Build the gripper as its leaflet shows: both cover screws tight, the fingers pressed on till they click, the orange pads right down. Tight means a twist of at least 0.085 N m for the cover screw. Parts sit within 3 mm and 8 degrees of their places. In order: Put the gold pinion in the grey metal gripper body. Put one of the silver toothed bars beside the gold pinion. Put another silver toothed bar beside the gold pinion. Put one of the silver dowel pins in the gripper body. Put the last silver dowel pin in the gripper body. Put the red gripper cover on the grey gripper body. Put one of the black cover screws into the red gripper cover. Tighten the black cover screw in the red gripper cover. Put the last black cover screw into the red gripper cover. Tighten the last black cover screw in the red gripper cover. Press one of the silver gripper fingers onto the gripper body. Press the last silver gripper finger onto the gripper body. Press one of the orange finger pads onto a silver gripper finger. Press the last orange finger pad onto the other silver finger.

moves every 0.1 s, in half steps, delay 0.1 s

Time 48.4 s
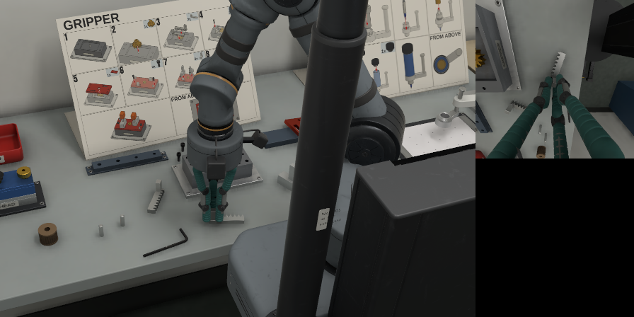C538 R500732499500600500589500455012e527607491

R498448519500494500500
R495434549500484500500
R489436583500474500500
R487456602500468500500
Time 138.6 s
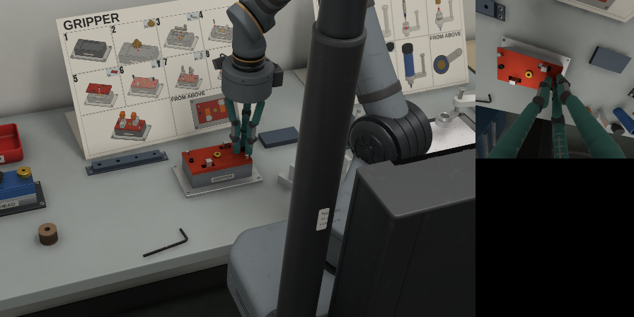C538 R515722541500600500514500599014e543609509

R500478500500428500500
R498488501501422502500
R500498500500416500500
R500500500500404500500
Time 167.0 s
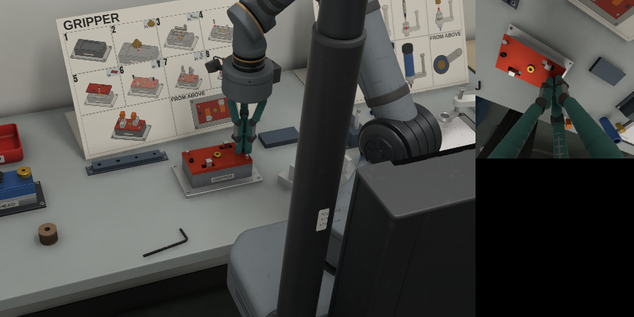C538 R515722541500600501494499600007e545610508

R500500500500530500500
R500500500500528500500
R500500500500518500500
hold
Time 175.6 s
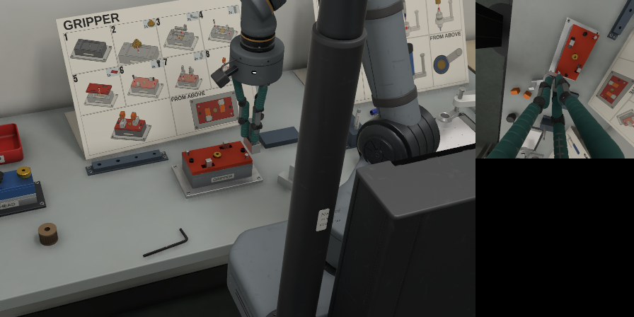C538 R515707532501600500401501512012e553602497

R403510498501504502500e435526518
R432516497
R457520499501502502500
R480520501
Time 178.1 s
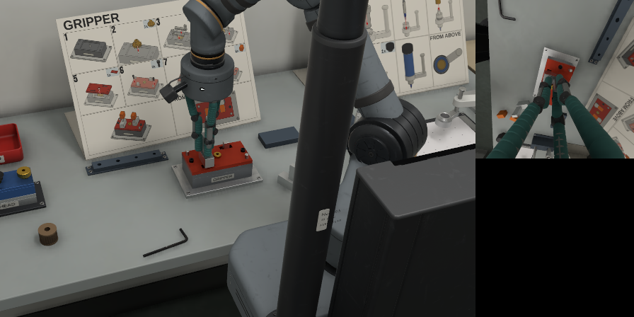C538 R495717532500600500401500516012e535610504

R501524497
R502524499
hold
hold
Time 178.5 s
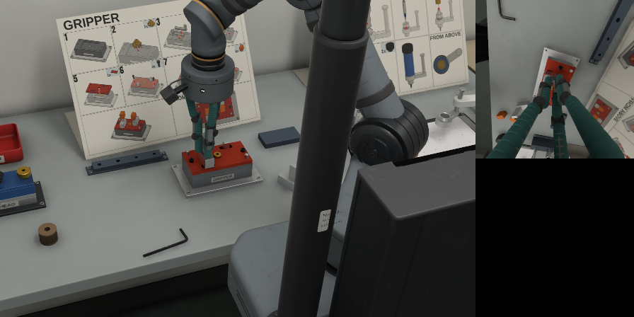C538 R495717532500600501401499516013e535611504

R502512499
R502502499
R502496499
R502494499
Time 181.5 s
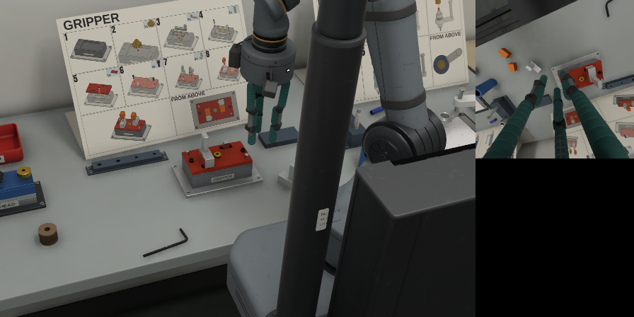C538 R525706530499600500433500425034e559601494

R572532496498430501500
R554536496499448498500
R534536497499468498500
R515528499500484500500
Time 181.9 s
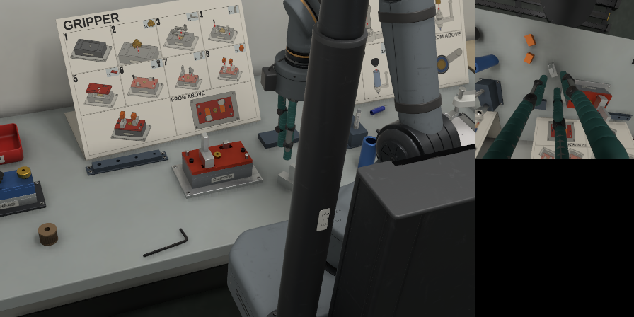C538 R539713529499600499474499404034e566601493

R504518500500494500500
hold
hold
hold
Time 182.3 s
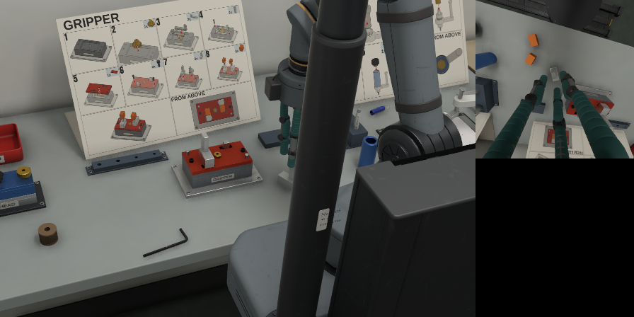C538 R540717529499600499478499402034e565602495

hold
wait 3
R500518500
R501536502502502499500
R501546502
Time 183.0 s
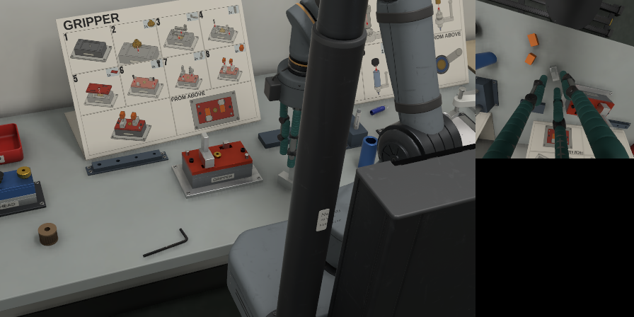C538 R540718529499600499478499402034e565602496

R498544501
R500540500502500499500e486522518
R500532500502500499477
R502516499
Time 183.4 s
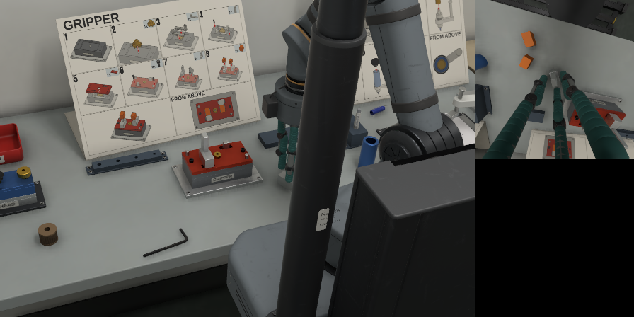C538 R540728529500600500477500403034e561607501

R500504500
hold
hold
hold
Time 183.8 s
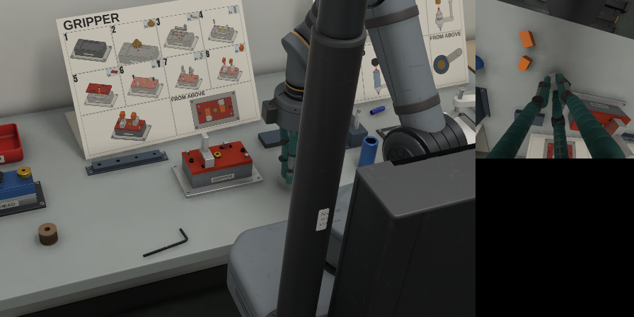C538 R540730529500600500477500403014e560608502

R500496500500500500493
R496474502500502500493
R490448503500504500494
R468426511500512500500
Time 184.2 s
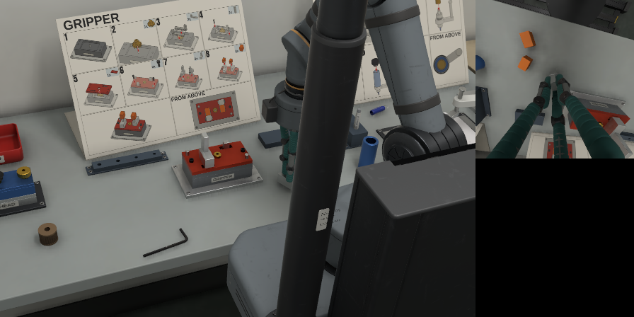C538 R540728529500600500477500403013e561607501

R443416519499522498500
R416426528499532498500
R400446533499538498500
R398470534500540500500
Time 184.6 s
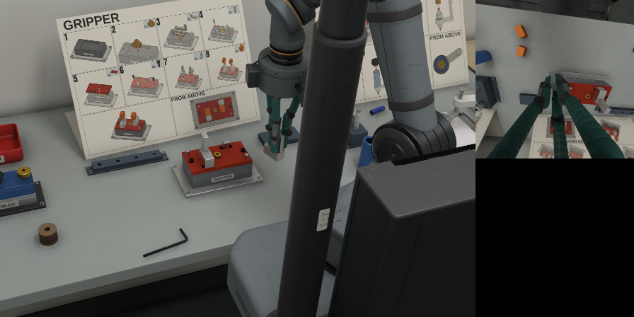C538 R529711533500600500462500407012e559603497

R405492533500538500500
R431512522501528502500
R460524513503516501500
R483522506
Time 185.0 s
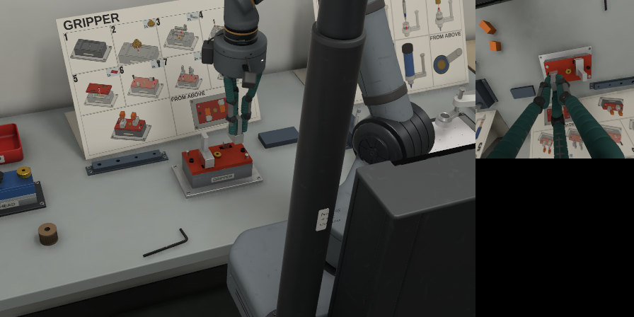C538 R510708539501600499439500420012e546606504

R495516503501502502500
R500508500
hold
hold
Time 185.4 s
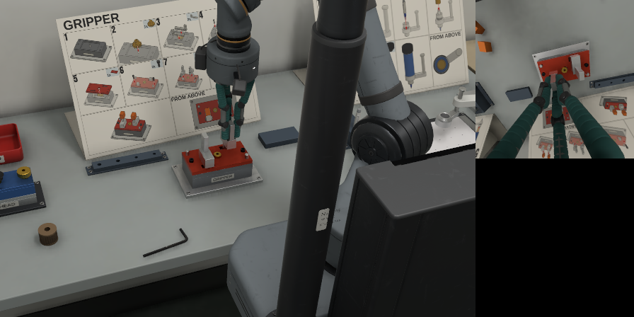C538 R507712540500600500437500422012e543608505

hold
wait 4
R499502498
R499506498
R500508500
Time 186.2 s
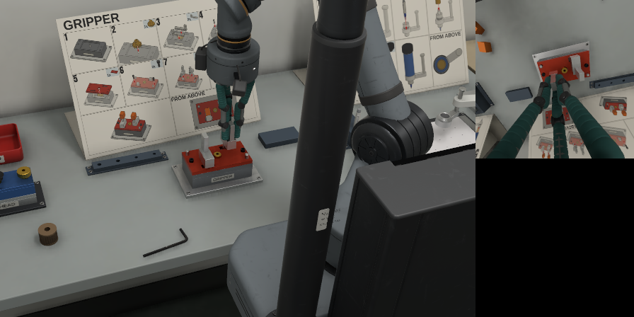C538 R507712540500600500437500422012e543608505

R500510500
R500512500
R500512500500500500506
R500510500
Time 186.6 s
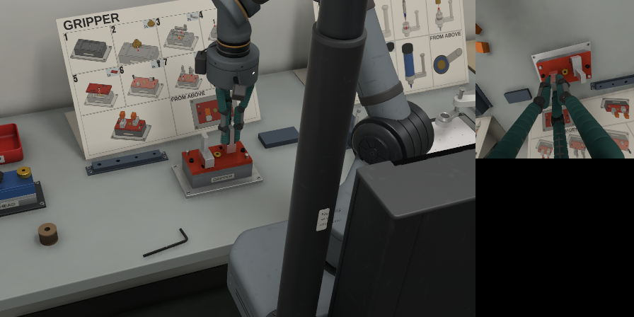C538 R507715540500600500437500422012e543609506

R500510500
R502512499
R502512499
R501514502
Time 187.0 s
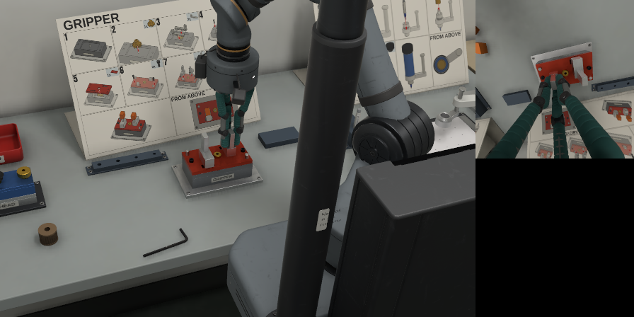C538 R507717539500600500437500422013e542609507

R501518502
R501524502
R501524502
hold
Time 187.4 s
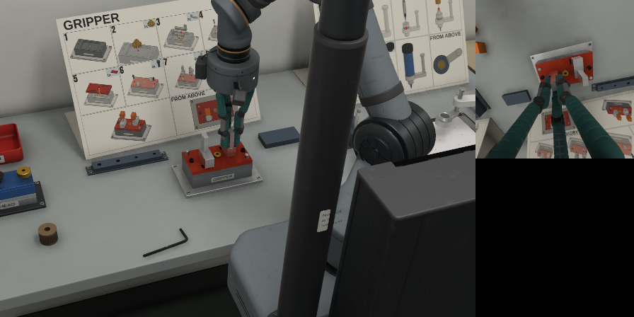C538 R507717540500600501437500422013e542610507

R499502503
hold
hold
R500502500
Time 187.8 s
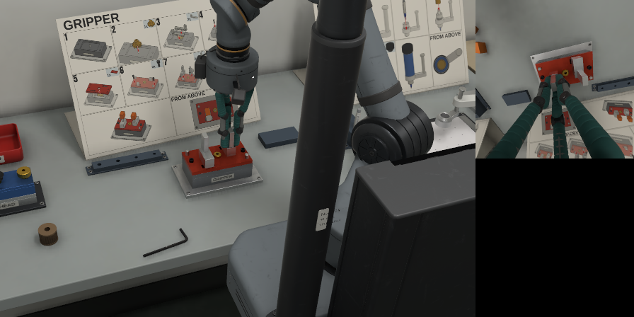C538 R507717540500600500437500422013e542610507

hold
hold
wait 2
R502498499
R502496499
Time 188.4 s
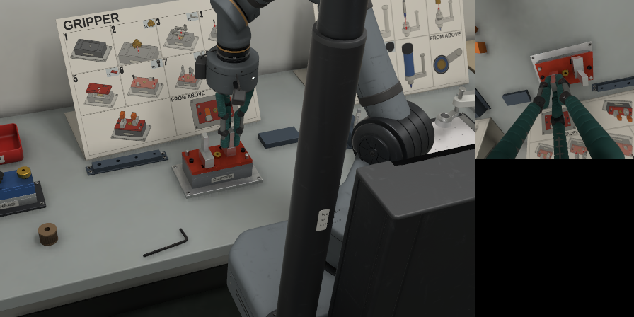C538 R507717540500600500437500422013e542610507

R500496500
hold
hold
R500496500500500500511
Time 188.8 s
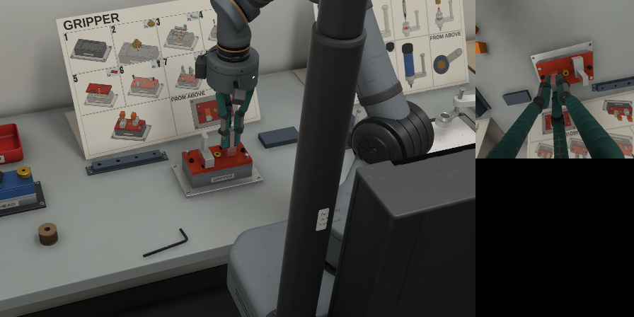C538 R507717540500600500437500422013e542609507

hold
hold
hold
R500502500
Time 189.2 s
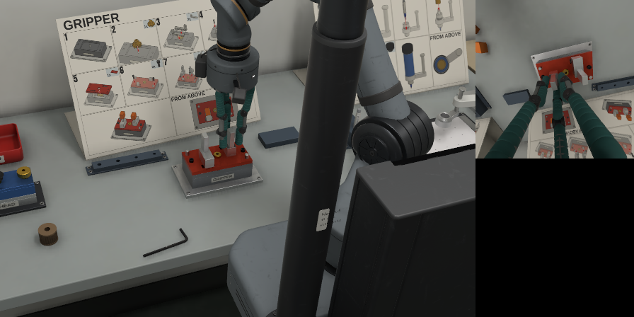C538 R507716540500600500437500422024e542609507

hold
R499490498
R500472500
R500450500
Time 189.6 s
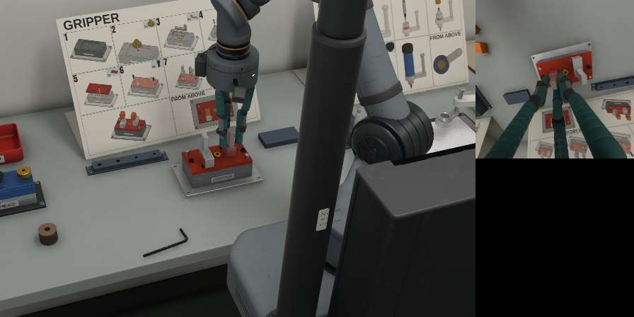C538 R507715540500600500437500423024e542609506

R500432500
R529440495499498489525
R577468485498492472500
R615496480496490460500
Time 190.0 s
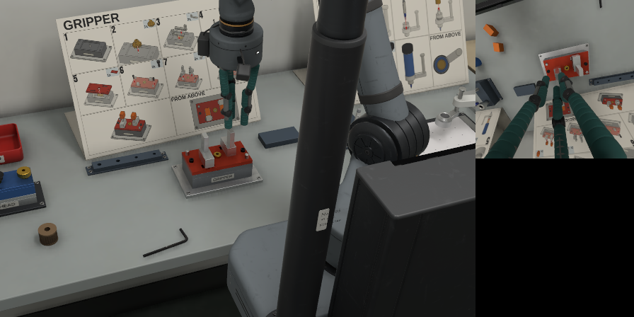C538 R512703539505600500438503422025e546605502

R629514477495490453500
R631526477496490451500
R629536477496490451500
R621546479495490453500
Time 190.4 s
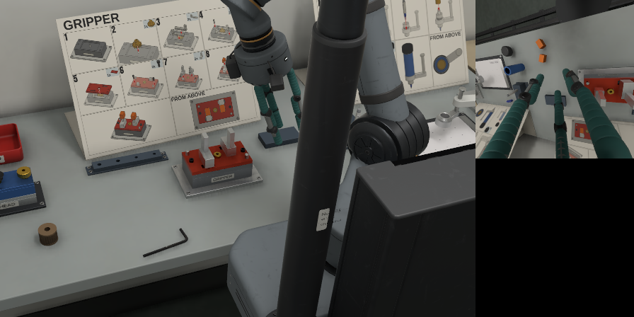C538 R538706534537593499448520417049e547604501

R608558481496490460500
R580560486497492470500
R547554491498496483500
R520540495500498491500
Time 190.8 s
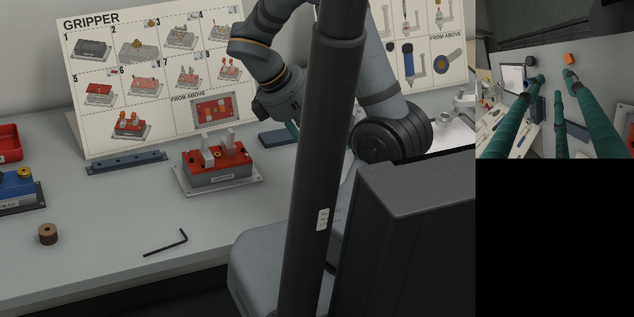C538 R558718531559581500459529413049e541610507

R507524497
R502512499
hold
hold
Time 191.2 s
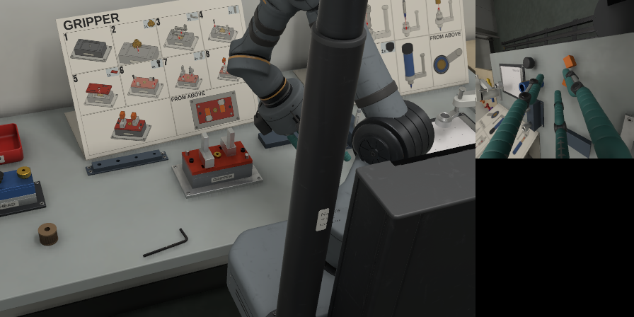C538 R560723530561579500461531413049e537614510

hold
hold
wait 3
R496518500e495516504
R496536500500502500500
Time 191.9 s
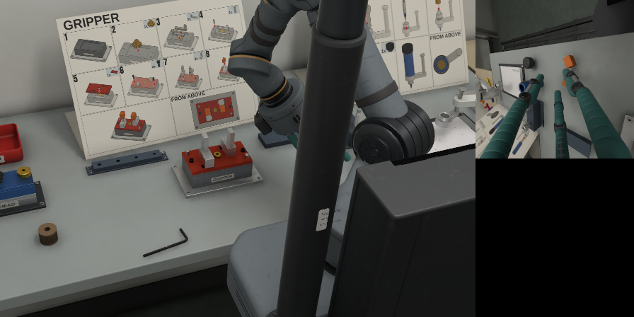C538 R560723530561579500461530413049e537614510

R497540499
R498532501499500503481
R498518501
hold
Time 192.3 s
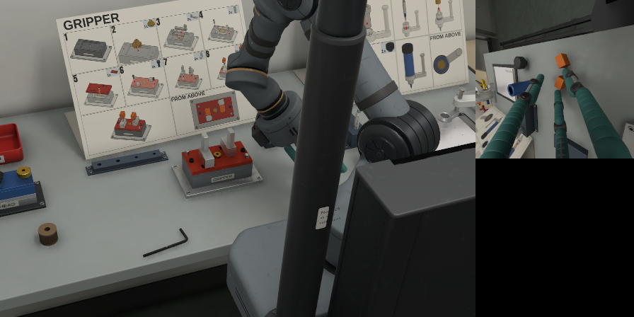C538 R559731530561579499460530413045e534620513

R500500500
R500500500500500500500
hold
R500496500500500500490
R496472500500500500490
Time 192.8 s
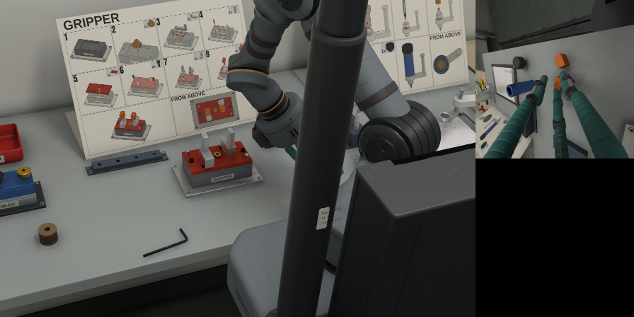C538 R559731530561579499460530413032e534620513

R487444502500498500490
R461422506500492500500
R434412510499486498500
R409420515501480497500
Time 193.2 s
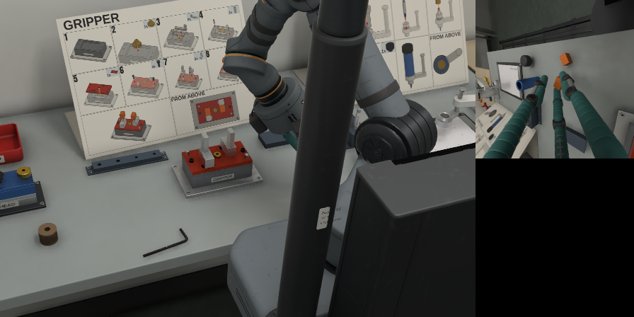C538 R555720531560580501462530413031e537613508

R395434517501478497500
R387446519500476496500
R383456519499476498500
R384468518499476498500
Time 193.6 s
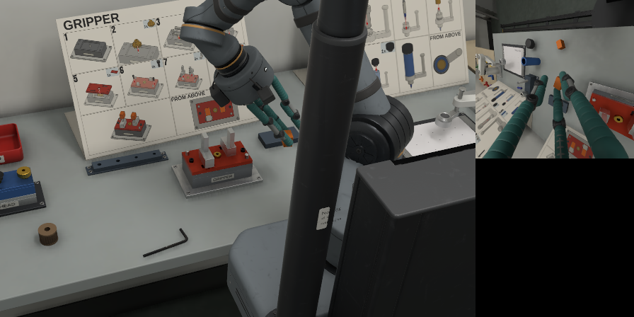C538 R534705534559580510476530408031e528609503

R395478517502476499500
R418490513502482499500
R443500510500488500500
R472508507500492500500
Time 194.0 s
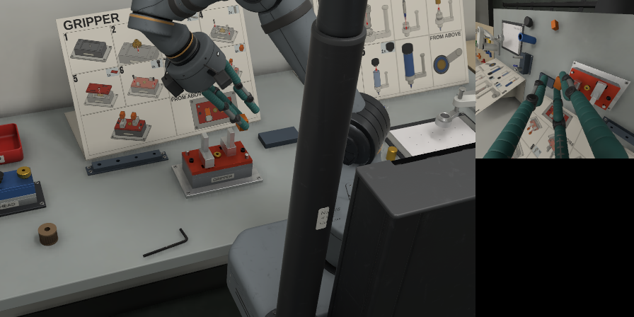C538 R512700538558579519491530405031e515611501

R493512503
R500508500
hold
hold
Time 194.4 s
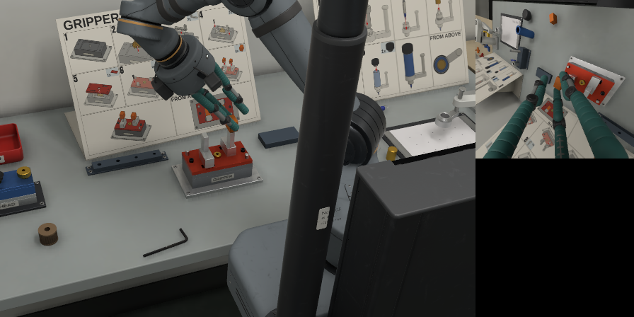C538 R509702539557579521494530405031e512613501

hold
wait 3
R500502500
R500504500503502501500
R502506499
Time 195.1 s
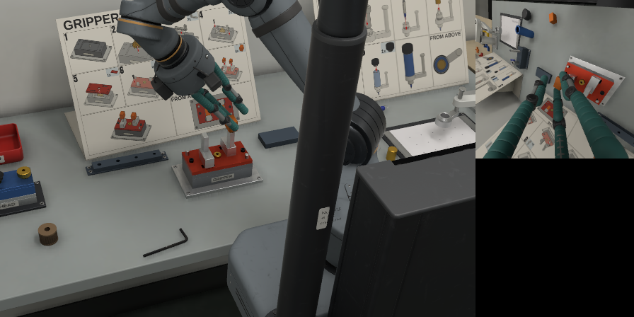C538 R509702539557579521494530405031e512613501

R502508499
R500508500
R500510500
R500510500
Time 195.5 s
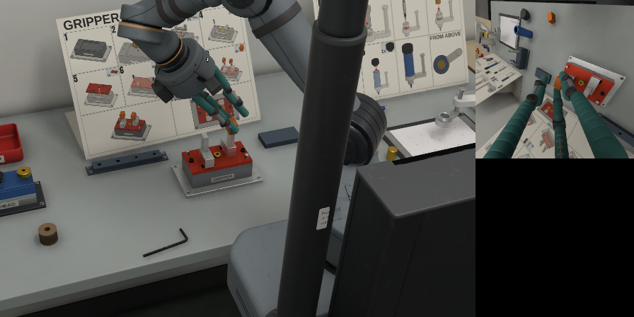C538 R509703539557579522493531405031e511614501

R500510500
R500510500
R500510500
R500508500
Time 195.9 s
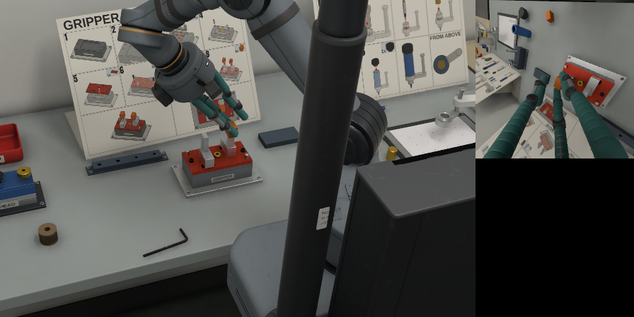C538 R509706539557579522493531405031e511614502

R500508500
R500510500
R500510500
R500508500
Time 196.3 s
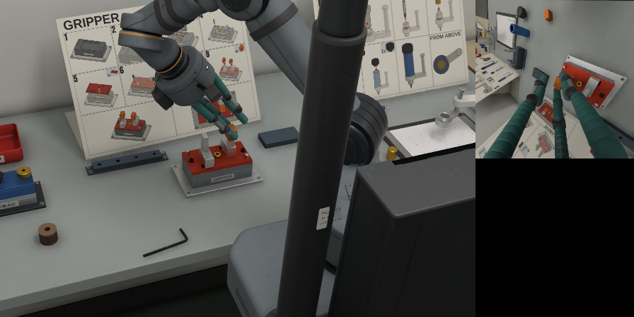C538 R509708539557579522493531405031e510615502

hold
hold
R498502501
hold
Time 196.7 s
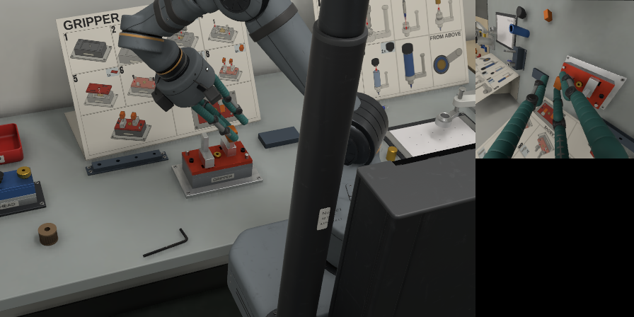C538 R509708538557579522493531405031e510616502

hold
hold
R500500500
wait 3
R500500500500500500514
